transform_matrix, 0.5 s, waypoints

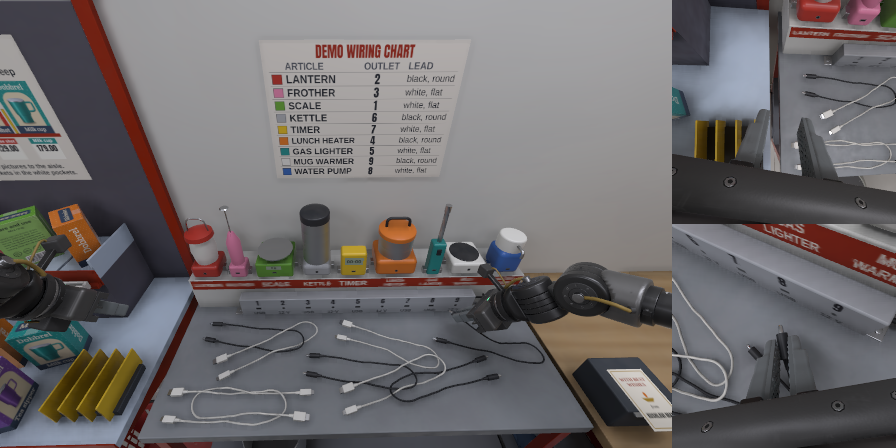R 573 -347 79, 44 36 -82, 62 -78 0, 10. L 505 406 247, 50 -13 -86, -25 -97 0, 30. Base. Head -3 36. Camera 138 -5 696, 81 -4 -59, -5 -100 0
right matrix: 0.645 0.622 0.443 0.573 0.511 -0.783 0.356 -0.347 0.568 -0.003 -0.823 0.079; gripper: 0.010
left matrix: 0.831 -0.245 0.499 0.505 -0.209 -0.969 -0.128 0.406 0.515 0.002 -0.857 0.247; gripper: 0.030
base: 0.000 0.000 0.000
head: -0.052 0.628

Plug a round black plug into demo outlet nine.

right matrix: 0.818 0.042 0.574 0.562 0.033 -0.999 0.025 -0.368 0.575 -0.002 -0.818 0.075; gripper: 0.000
left matrix: 0.831 -0.245 0.500 0.504 -0.209 -0.970 -0.128 0.406 0.516 0.001 -0.857 0.247
base: 0.000 0.000 0.001
